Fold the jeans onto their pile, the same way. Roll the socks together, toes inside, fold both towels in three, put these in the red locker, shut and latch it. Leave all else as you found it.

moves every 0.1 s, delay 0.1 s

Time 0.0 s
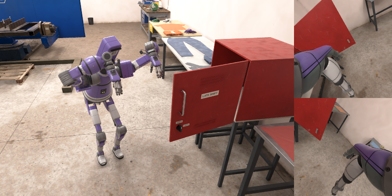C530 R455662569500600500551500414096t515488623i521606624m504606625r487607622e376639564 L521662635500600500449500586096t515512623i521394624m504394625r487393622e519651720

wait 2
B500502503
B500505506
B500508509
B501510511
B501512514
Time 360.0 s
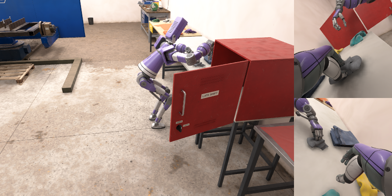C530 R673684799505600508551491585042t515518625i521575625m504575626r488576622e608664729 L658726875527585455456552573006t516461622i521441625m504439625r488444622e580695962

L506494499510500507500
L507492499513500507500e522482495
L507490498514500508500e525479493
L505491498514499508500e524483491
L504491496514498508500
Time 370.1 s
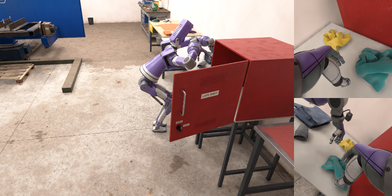C530 R645677762505600502596495528062t515508625i521585625m504585626r487586622e596659686 L686697794475596485405479522051t514486624i521420626m504420626r487420622e644659873

B503481485
B502487490
hold
hold
hold
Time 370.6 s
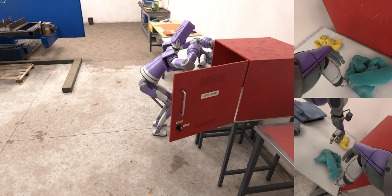C530 R644677751505600502597495524062t515508625i521585625m504585626r487586622e593659679 L687697781475596486406479526051t514486624i521420626m504420626r487420622e647659864

hold
hold
hold
hold
L501502502498502502500
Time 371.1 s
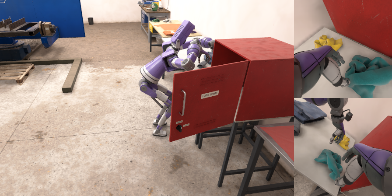C530 R644677751505600501597495524062t515508625i521585625m504585626r487586622e593659679 L687697782475596485406479526051t514486624i521420626m504420626r487420622e647659864

L502504503495505505500t501499500i500501500m500501500r500501500
L503507505493507507500
L503511505492508508500t500498500i500503500m500502500r500503500
L503513504492509509500t500495500r500502500
L503515503491509509500t500498500m500503500r500502500
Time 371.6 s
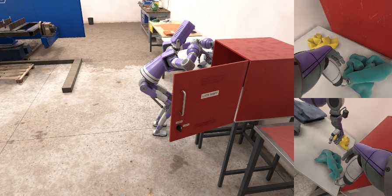C530 R644677751505600501597495524062t515508625i521585625m504585626r487586622e593659679 L687700783463590479412472538048t515484624i521422626m504422626r487422622e648667867

L502516502491509509500t500497500i500503500
L501517501492508509500t500492499i500506499m500504499r500503500
L500519499494506507500t500498500i500502500m500501500r500502500
L499521497496504504500t500494499i500504499m500503499r500503500
L496521495t500502500i500499500m500501500
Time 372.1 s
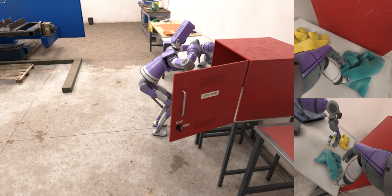C530 R644677751505600501597495524062t515508625i521585625m504585626r487586622e593659679 L687709783446580474423466554037t515478624i521427625m504425625r487424622e648678867

L494521494i500500501m500502500r500502500
L493519495500500500500t500502501i500499501e499507502
L495513497
L497507499
hold
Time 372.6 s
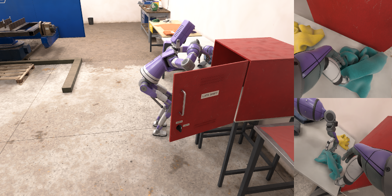C530 R644677751505600501597495524062t515508625i521585625m504585626r487586622e593659679 L684718781446580474424466555037t515479625i521427626m504428625r487427622e648681867

hold
hold
L500501500501502503500i500502499m500501500r500501500
L499501500503504507500t500498499m500502500r500502500
L499502499503505508500t500493499i500505499m500501500r500507500
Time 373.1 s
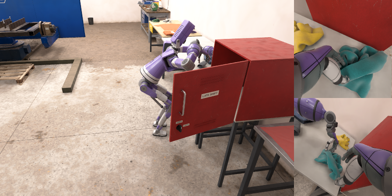C530 R644677751505600501597495524062t515508625i521585625m504585626r487586622e593659679 L684719781441578477427462557034t515478624i521429625m504429625r488428622e648681865

L499501499503505507500t501487497i500507499m500502499
L499502499504505507500t501484496i500509498m500503499
L499501500504505507500t501487497i500508499m500504499r500502500
L499501500504504508500i500505499m500504499r500502500
L499501500503504507500t500496499i500504499m500504499r500503500
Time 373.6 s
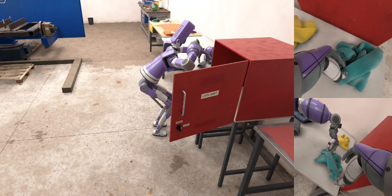C530 R644677751505600501597495524062t515508625i521585625m504585626r487586622e593659679 L683719782429570487438448560008t516460620i521440623m504433624r488435622e650681855

L499501499503505507500t500496499i500503499m500504500r500504500
L499501499503505507500i500503500
Lt500497499i500503500m500502500r500503500
L499500500t500496500i500504500m500502500
Lt500498500i500503500r500502500
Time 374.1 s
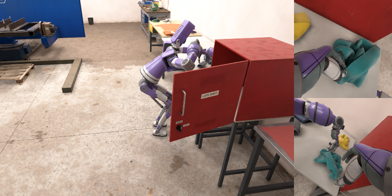C530 R644677751505600501597495524062t515508625i521585625m504585626r487586622e593659679 L682719782423563494447441561003t516458621i521442624m504438624r488439622e650680848

Lt500500501i500501500r500503500
Lt500502501m500501501r500503500
Lt499504501i499500500m500500501
Lt499504502
Lt499504502i500499501r500501500
Lt500503501
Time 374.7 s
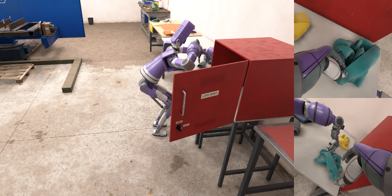C530 R644677751505600501597495524062t515508625i521585625m504585626r487586622e593659679 L682719782423564494447441561008t515463623i520442624m504439625r488443622e651680848

Lr500502500
hold
Lr500501500
L498499501499498497500t500503500i500498500m500499500r500497500
L497499502497496493500t500505501i500496501m500497501r500492500
L496499503496495492500t500509501i500492501m500494501r500488500
L496499503496495493500t500505500i500495500m500497500r500493500
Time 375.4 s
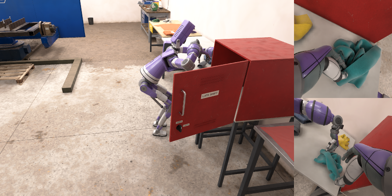C530 R644677751505600501597495524062t515508625i521585625m504585626r487586622e593659679 L682719782428568489441447560016t515468624i521438626m504437625r488439622e650681856

L496499503497495493500t500506500i500494500m500495500r500493500
L496499502497496493500t500502500i500498500m500498500r500498500e496498522
L497500501498497495500t500502500i500498500r500498500
L498501500499498498500t500499500i500501500m500501500r500501500
L498503499499498499500
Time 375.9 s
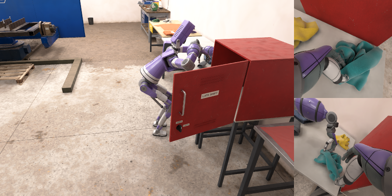C530 R644677751505600501597495524062t515508625i521585625m504585626r487586622e593659679 L680719783437575481431457558028t515474624i521432626m504432625r487431622e648681865

Lr500503500
L499501500501501501500t500491498i500506498m500503499r500506500
L499501500502503504500t501484495i500510497m500505498r500506500
L499501500502504505500t502480494i500512497m500506498
L499501500502503505500r500502500
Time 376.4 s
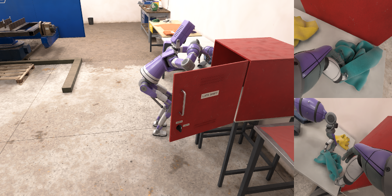C530 R644677751505600501597495524062t515508625i521585625m504585626r487586622e593659679 L679720782435574483433454558009t516462621i521441623m504437624r488438622e649681864

L499500500502503505500m500503500r500502500
L499500501502503505500t501491497i499507498m500503500r500503500
L499500500503504505500i499508498m500504500r500503500
L499500500503504505500t501490496r500503500
L499501500502503505500t501489496i500509497m500504499
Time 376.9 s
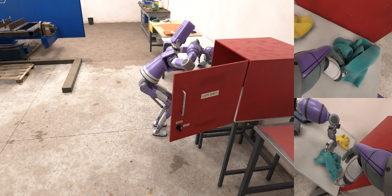C530 R644677751505600501597495524062t515508625i521585625m504585626r487586622e593659679 L679720783427568490441446560003t516459621i521442624m504440624r488442622e650681857

L499501500502503505500t501488496i500509497m501504499r500502500
L499501500502503505500
L499500500502503505500i499510497m500504499r500502500
Lt501487495m500505498
hold
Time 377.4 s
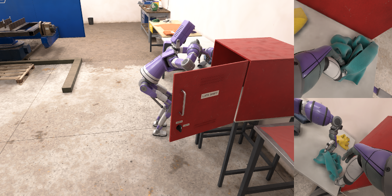C530 R644677751505600501597495524062t515508625i521585625m504585626r487586622e593659679 L678720783421561496450439561003t516459622i521442625m504441625r487444622e650681851

Li499511496m500505498r500501500
Lt501486494
hold
hold
hold
Lr500501499
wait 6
L501496501500498497500
L501491503499496493500
L501486505497494490500
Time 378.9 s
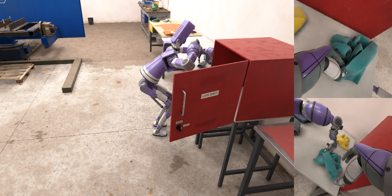C530 R644677751505600501597495524062t515508625i521585625m504585626r487586622e593659679 L678719783423563495447440560003t516459622i520442625m504442624r488446621e650680855

L501483505496493489500
L500481506497493488500
L499481506497493488500e494487528
L499481506498493488500
L499481506500492488500
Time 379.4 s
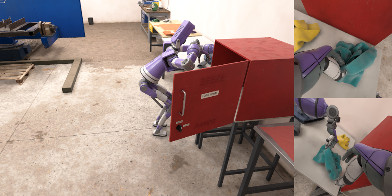C530 R644677751505600501597495524062t515508625i521585625m504585626r487586622e593659679 L679710786440578482428457555002t516459622i520442625m504441625r488446621e647674870

L498482506501492488500
L498482507501493487500
L497482507501493488500
L497481508501492487500m501506498
L497481508501492487500
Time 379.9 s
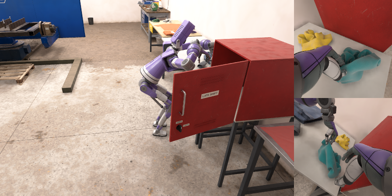C530 R644677751505600501597495524062t515508625i521585625m504585626r487586622e593659679 L679701789462590477413475543002t515458622i520442625m504441625r488446621e644667879

L497482508501493488500t502487495
L497482508502493488500
L497482509502493488500i500512496e492485510
L498485508501494490500e493487508
L498489506500495493500t502487495e495491505
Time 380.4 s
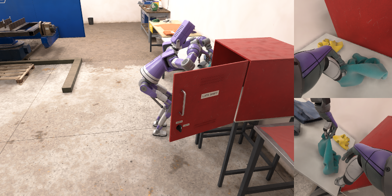C530 R644677751505600501597495524062t515508625i521585625m504585626r487586622e593659679 L678691794488596475405496531002t516458622i521442625m504441626r488446621e640660885

L499495503t502486495i499513495r500501500
Lm500507497
L500500500501500500500
hold
L500500500500500499500
